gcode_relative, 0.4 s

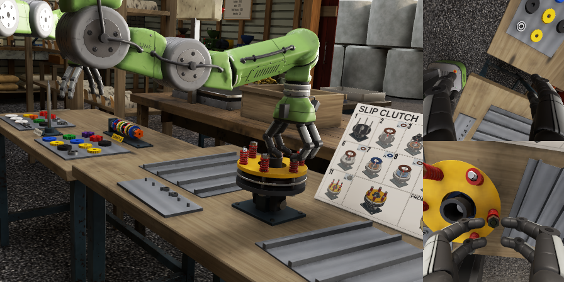R 514 -398 978, 0 0 -100, -19 -98 0, 24, tips 19 -20 130, 18 20 131, -18 20 130, -18 -20 131. L 622 415 1036, 1 0 -100, 100 9 1, 126, tips 19 74 147, 18 -74 147, -18 -74 146, -18 74 147. Base. Camera -482 -799 1250, 83 52 -22, 54 -84 6

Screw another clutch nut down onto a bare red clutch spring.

T1 G91 G1 X0.1 Y0.4 Z-0.2 A0.0 B0.1 C-1.4 S14.3
T1 M100 (thumb) 0.0 4.1 -0.1
T1 M100 (index) 0.0 -5.4 0.0
T1 M100 (middle) 0.0 -4.7 0.3
T1 M100 (ring) 0.0 4.8 0.5
